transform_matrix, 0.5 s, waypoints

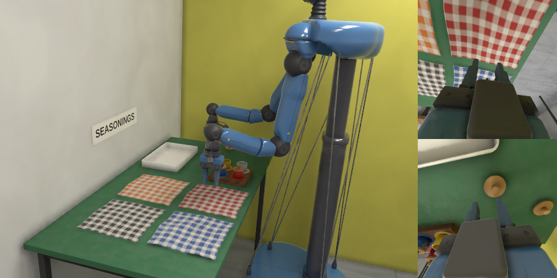R 551 -182 866, 0 0 -100, 1 -100 0, 40. L 376 417 922, 1 0 -100, -100 0 -1, 40. Base. Camera -34 1864 1614, 27 -91 -31, -95 -29 4
right matrix: 1.000 0.008 -0.003 0.551 0.008 -1.000 0.003 -0.182 -0.003 -0.003 -1.000 0.866; gripper: 0.040
left matrix: 0.001 -1.000 0.006 0.376 -1.000 -0.001 0.000 0.417 0.000 -0.006 -1.000 0.922; gripper: 0.040
base: 0.000 0.000 0.000

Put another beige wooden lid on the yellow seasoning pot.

right matrix: 1.000 0.008 0.001 0.570 0.008 -1.000 0.000 -0.204 0.001 0.000 -1.000 0.859
left matrix: 0.003 -1.000 0.005 0.376 -1.000 -0.003 0.002 0.417 -0.002 -0.005 -1.000 0.922
